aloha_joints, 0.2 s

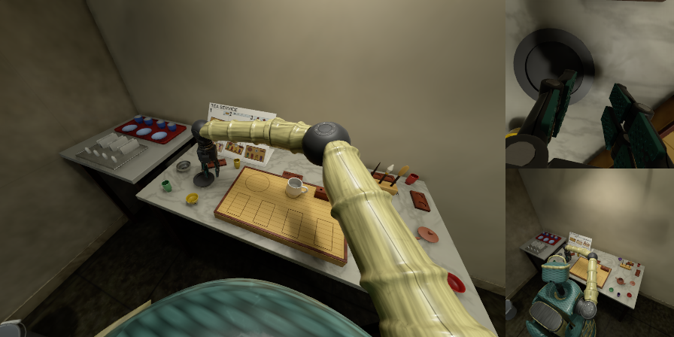R joints 98 -21 75 66 -75 -78 59, 623 455 74, -1 -2 -100, 42 -91 1, 42. Torso joints 619. Base. Camera 128 32 654, 69 28 -67, 38 -93 0
[1.716, -0.361, 1.305, 1.153, -1.306, -1.357, 1.026, 0.38, 0.619, 0.000, 0.000, 0.000]

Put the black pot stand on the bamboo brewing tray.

[1.709, -0.371, 1.295, 1.145, -1.313, -1.342, 1.032, 0.38, 0.619, 0.000, 0.000, 0.000]
